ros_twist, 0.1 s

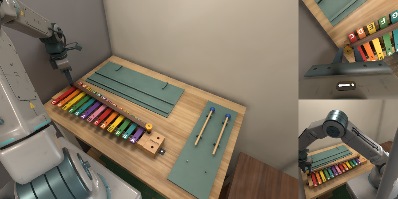R 394 440 908, -1 0 -100, -43 -90 1, 33. Camera 67 -213 1436, 58 36 -73, 53 -85 1

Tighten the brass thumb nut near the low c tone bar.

twist: {linear: {x: 0.002, y: 0.005, z: 0.007}, angular: {x: 0.00, y: -0.01, z: 1.71}}
gripper: {position: 0.033}
